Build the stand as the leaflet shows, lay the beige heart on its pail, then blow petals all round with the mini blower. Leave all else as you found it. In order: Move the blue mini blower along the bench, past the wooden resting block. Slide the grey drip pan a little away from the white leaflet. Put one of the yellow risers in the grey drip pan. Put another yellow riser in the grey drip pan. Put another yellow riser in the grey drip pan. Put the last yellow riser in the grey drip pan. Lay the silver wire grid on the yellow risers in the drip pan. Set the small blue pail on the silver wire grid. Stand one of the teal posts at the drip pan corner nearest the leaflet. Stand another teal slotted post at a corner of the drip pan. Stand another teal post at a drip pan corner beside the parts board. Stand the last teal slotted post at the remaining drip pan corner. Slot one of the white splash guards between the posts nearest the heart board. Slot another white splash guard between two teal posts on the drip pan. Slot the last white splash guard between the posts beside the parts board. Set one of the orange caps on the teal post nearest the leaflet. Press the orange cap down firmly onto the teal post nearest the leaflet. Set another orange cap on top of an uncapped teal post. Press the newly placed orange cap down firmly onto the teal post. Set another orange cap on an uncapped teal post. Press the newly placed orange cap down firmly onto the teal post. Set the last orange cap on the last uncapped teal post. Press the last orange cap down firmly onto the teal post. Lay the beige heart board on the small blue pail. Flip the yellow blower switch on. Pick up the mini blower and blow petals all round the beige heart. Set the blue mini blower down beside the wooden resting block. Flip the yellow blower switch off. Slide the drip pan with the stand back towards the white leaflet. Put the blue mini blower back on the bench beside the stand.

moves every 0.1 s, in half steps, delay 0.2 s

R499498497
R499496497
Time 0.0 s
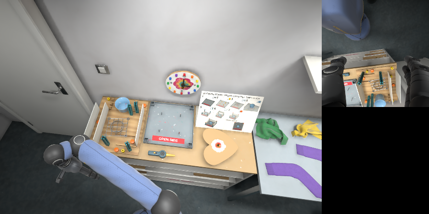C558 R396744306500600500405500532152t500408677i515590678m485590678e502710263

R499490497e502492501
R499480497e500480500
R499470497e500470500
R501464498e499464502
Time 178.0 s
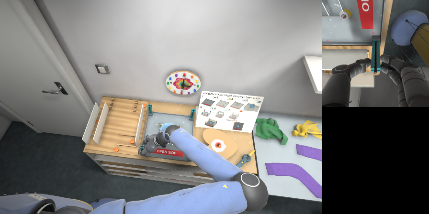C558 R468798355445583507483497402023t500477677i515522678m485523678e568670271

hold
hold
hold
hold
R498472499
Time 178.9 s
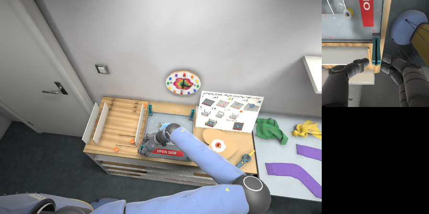C558 R468791355445583508483498402033t500471677i515527678m485527678e569669268

R490436532505470489500t500505500i500495500m500495500e491468555
R486464549509458484500t500505500i500495500m500495500e478464594
R485486560513448478500t500501500i500499500m500499500e466466620
R483500563514442476500t500507498i500495499m500495499e461466626
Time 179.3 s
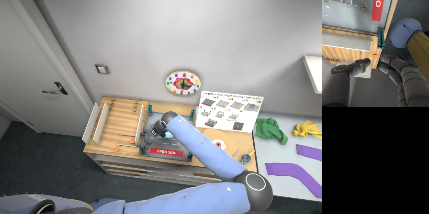C558 R467775360450586502500503400023t500477677i515523678m485523678e568664271

R482506565515438474500t500502500i500498500m500497500
R482510565517438473500t500506498i500495498m500495498
R482508565518438474500t500499500i500501500m500501500
R483508563517438475500t500498501i500500501m500501501e435468608
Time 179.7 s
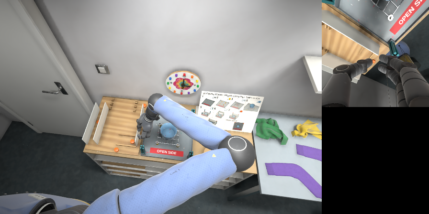C558 R465776375467594494545510411015t500481676i515519678m485518678e559656299

R483508563517438473500m500501501e429466606
R482510565517438473500e427472598
R481512562517438475500e434476581
R483508559517442475500
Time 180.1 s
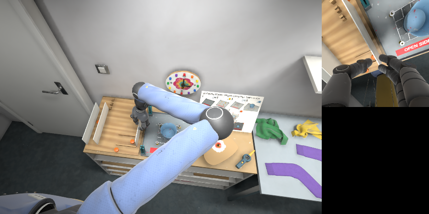C558 R462778388485599495578508438016t500480676i515519678m485519678e545648323

R485508553516448477500
R488514535511464484500
R493518517508480491500
R498512503504492498500
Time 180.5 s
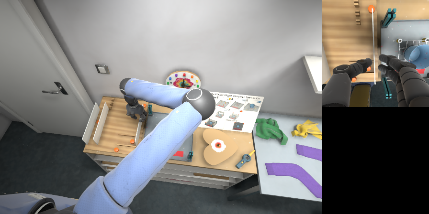C558 R459781403505600505598496482016t500480677i515518678m485519678e530643339

hold
hold
hold
hold
